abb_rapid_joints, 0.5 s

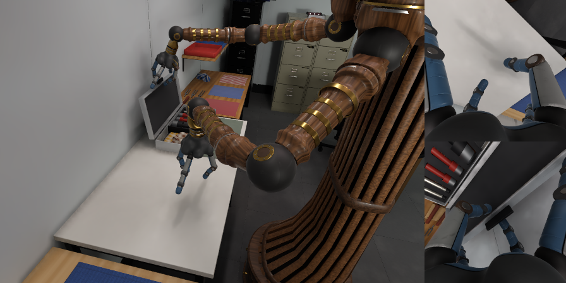R joints 37 76 -82 61 66 -71 24, 950 -348 1127, 34 0 -94, 94 0 34, 30, tips 0 -25 179, 146 0 157, 0 25 179, -146 0 157. L joints 58 63 -104 111 59 -87 47, 583 224 975, 0 0 -100, -98 19 0, 59, tips 0 40 179, 144 0 160, 0 -39 179, -146 0 158. Torso joints 533. Base. Camera 385 1026 1640, 15 -84 -53, -98 -21 6
T_ROB_R: MoveAbsJ [37.4,76.0,-82.1,61.2,65.9,-71.5,24.1], vmax, fine, tool0;
T_ROB_R: g_MoveTo 29.8;
T_ROB_R: Set_thumb [0.0,-24.6,178.8];
T_ROB_R: Set_index [145.9,0.0,157.4];
T_ROB_R: Set_middle [-0.3,24.8,178.7];
T_ROB_R: Set_ring [-146.2,-0.2,157.5];
T_ROB_L: MoveAbsJ [57.5,63.1,-104.4,111.0,59.4,-87.5,46.8], vmax, fine, tool0;
T_ROB_L: g_MoveTo 59.4;
T_ROB_L: Set_thumb [0.0,39.6,179.0];
T_ROB_L: Set_index [143.7,0.0,159.7];
T_ROB_L: Set_middle [-0.2,-39.4,178.8];
T_ROB_L: Set_ring [-146.0,0.0,157.5];
Set_torso [533.3];
Set_base [0.0,0.0,0.0];

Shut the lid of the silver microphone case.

T_ROB_R: MoveAbsJ [38.0,75.9,-82.1,62.3,65.7,-71.7,24.6], vmax, fine, tool0;
T_ROB_R: g_MoveTo 4.8;
T_ROB_R: Set_thumb [0.0,-15.0,173.8];
T_ROB_R: Set_index [134.4,0.0,166.9];
T_ROB_R: Set_middle [-0.3,10.6,171.5];
T_ROB_R: Set_ring [-136.1,-0.2,165.1];
T_ROB_L: MoveAbsJ [57.5,63.1,-104.4,111.1,59.4,-87.5,46.8], vmax, fine, tool0;
T_ROB_L: g_MoveTo 59.3;
T_ROB_L: Set_thumb [0.0,39.2,179.0];
T_ROB_L: Set_index [146.7,0.0,156.9];
T_ROB_L: Set_middle [-0.2,-38.9,178.8];
T_ROB_L: Set_ring [-146.4,0.0,157.7];
Set_base [0.0,-0.1,0.0];
